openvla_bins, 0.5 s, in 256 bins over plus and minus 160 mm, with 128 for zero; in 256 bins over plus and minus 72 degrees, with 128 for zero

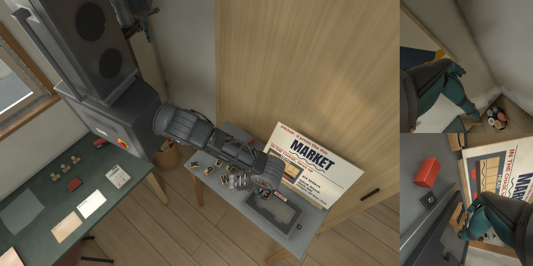R 356 318 1265, 61 75 27, 66 -66 36, 30, tips 15 15 124, 15 75 125, 6 45 63, -10 43 55. L -291 -517 1269, 8 53 84, 51 71 -49, 96, tips 15 12 123, 21 -106 124, 4 -106 125, -13 -107 122. Base. Camera 1300, -6 -53 -84

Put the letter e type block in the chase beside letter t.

128 128 132 128 128 128 84 127 111 130 127 144 130 128 128 128 128 128 128 128 128 128 128 128 128 255 128 128 128 128 128 128 128 128 128 128 128 128 128 128 128
